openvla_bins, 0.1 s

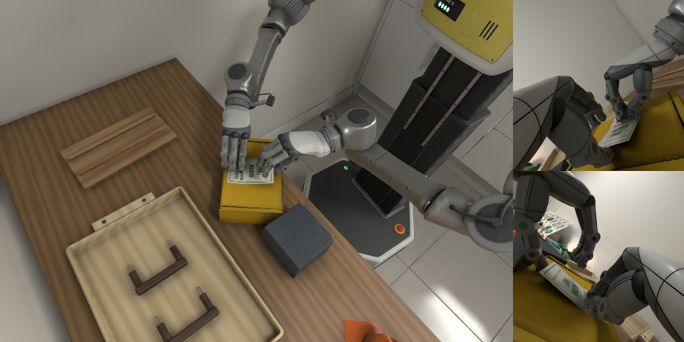R -48 -13 809, -11 96 28, -1 28 -96, 0, tips 19 48 130, 26 56 136, 6 54 134, -12 55 131. L 27 -12 786, -66 59 47, 67 17 72, 40, tips 13 -14 134, 24 -70 136, 7 -70 135, -11 -70 131. Base. Camera 751, 7 -55 -83

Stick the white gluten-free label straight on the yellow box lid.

128 128 128 128 128 128 1 128 129 128 128 128 128 128 127 128 128 126 128 127 128 129 132 142 125 111 128 126 128 128 128 128 128 128 128 128 128 128 128 128 128
